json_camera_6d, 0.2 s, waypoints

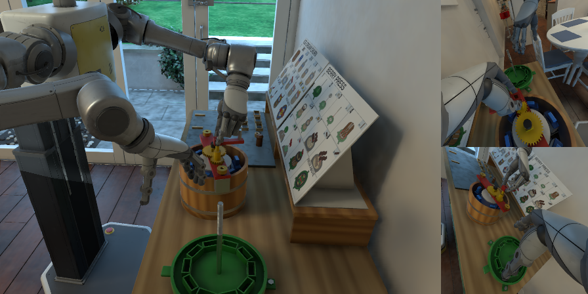R -107 82 672, -2 87 50, 78 -30 55, 104, tips 9 -10 133, 25 112 135, 6 113 135, -11 113 131. L -6 -24 877, -34 85 41, -16 -48 86, 7, tips 16 -34 134, 17 -66 135, 7 -48 68, -11 -47 60. Base. Camera 1463, 2 -87 -50
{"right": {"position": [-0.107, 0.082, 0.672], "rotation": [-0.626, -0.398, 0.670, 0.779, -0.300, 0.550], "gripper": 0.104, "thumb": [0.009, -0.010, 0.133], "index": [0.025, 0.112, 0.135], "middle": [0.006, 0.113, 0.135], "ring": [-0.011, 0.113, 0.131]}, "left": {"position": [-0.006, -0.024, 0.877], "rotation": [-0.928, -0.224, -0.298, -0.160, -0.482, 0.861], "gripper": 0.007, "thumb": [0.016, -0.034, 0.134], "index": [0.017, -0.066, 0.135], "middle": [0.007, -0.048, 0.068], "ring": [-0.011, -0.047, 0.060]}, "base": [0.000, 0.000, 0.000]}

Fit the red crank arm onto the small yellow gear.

{"right": {"position": [-0.107, 0.082, 0.672], "rotation": [-0.626, -0.399, 0.670, 0.780, -0.303, 0.547], "gripper": 0.104, "thumb": [0.009, -0.010, 0.133], "index": [0.025, 0.112, 0.135], "middle": [0.007, 0.113, 0.135], "ring": [-0.011, 0.113, 0.131]}, "left": {"position": [-0.006, -0.022, 0.877], "rotation": [-0.926, -0.231, -0.298, -0.157, -0.482, 0.862], "gripper": 0.000, "thumb": [0.018, -0.052, 0.128], "index": [0.020, -0.048, 0.129], "middle": [0.007, -0.048, 0.068], "ring": [-0.011, -0.047, 0.060]}, "base": [0.000, -0.001, 0.000]}
